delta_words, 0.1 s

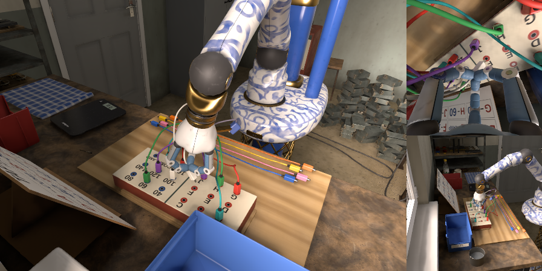R -22 419 460, -16 98 12, -13 10 -99, 1, tips 0 -8 133, 6 4 130, -8 7 133. Base. Camera 521, 2 58 82, 100 -3 0

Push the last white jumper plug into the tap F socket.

R right 0 tipaway 0 close 1t500506496i496498497m507494494 B500500500
